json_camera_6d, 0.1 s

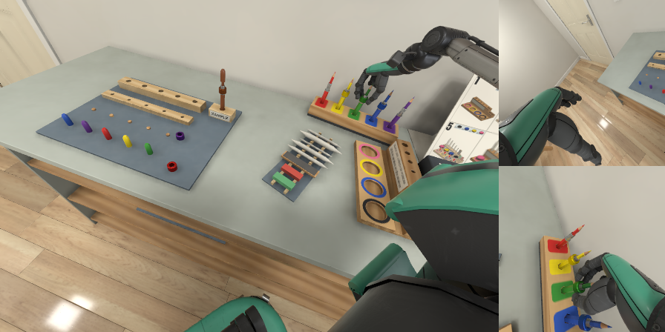R 378 -224 640, 2 62 79, -38 -72 58, 22, tips 15 28 124, 24 65 126, 6 65 125, -10 40 64, -22 40 57. L -440 -158 -37, -12 64 76, 75 56 -35, 96, tips 15 12 123, 21 -106 124, 4 -106 125, -13 -107 122, -28 -104 102. Base. Head -32 39. Camera 1211, 12 -64 -76
{"right": {"position": [0.378, -0.224, 0.640], "rotation": [-0.924, 0.312, -0.222, -0.382, -0.723, 0.576], "gripper": 0.022, "thumb": [0.015, 0.028, 0.124], "index": [0.024, 0.065, 0.126], "middle": [0.006, 0.065, 0.125], "ring": [-0.010, 0.040, 0.064], "little": [-0.022, 0.040, 0.057]}, "left": {"position": [-0.440, -0.158, -0.037], "rotation": [0.649, -0.529, 0.548, 0.752, 0.555, -0.355], "gripper": 0.096, "thumb": [0.015, 0.012, 0.123], "index": [0.021, -0.106, 0.124], "middle": [0.004, -0.106, 0.125], "ring": [-0.013, -0.107, 0.122], "little": [-0.028, -0.104, 0.102]}, "base": [0.000, 0.000, 0.000], "head": [-0.566, 0.683]}

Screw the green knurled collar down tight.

{"right": {"position": [0.380, -0.225, 0.640], "rotation": [-0.702, 0.579, -0.416, -0.712, -0.583, 0.391], "gripper": 0.023, "thumb": [0.015, 0.028, 0.124], "index": [0.024, 0.066, 0.126], "middle": [0.006, 0.065, 0.125], "ring": [-0.010, 0.040, 0.065], "little": [-0.022, 0.040, 0.058]}, "left": {"position": [-0.440, -0.158, -0.037], "rotation": [0.648, -0.528, 0.548, 0.752, 0.555, -0.355], "gripper": 0.096, "thumb": [0.015, 0.012, 0.123], "index": [0.021, -0.106, 0.124], "middle": [0.004, -0.106, 0.125], "ring": [-0.013, -0.107, 0.122], "little": [-0.028, -0.104, 0.102]}, "base": [0.000, 0.000, 0.000], "head": [-0.566, 0.681]}
